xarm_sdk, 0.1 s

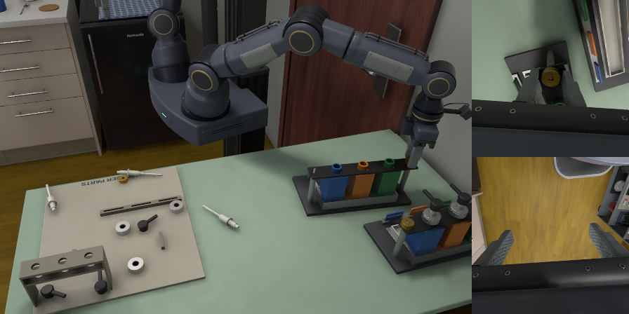R 250 -279 305, 0 0 -100, 0 100 0, 110. L -271 691 132, 0 1 -100, 63 78 0, 33. Base. Camera 511 1196 775, -37 -69 -62, -88 47 1
right.set_servo_cartesian([249.9, -278.7, 305.3, -180.0, 0.0, -180.0])
right.set_gripper_position(850)
left.set_servo_cartesian([-271.4, 691.1, 132.3, 179.8, -0.2, 141.0])
left.set_gripper_position(256)
base.move(0.0, 0.0, 0.0)

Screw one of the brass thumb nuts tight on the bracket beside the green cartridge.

right.set_servo_cartesian([249.9, -278.6, 305.4, -180.0, 0.0, -180.0])
left.set_servo_cartesian([-271.5, 691.3, 132.2, 179.8, -0.1, 141.2])
left.set_gripper_position(308)
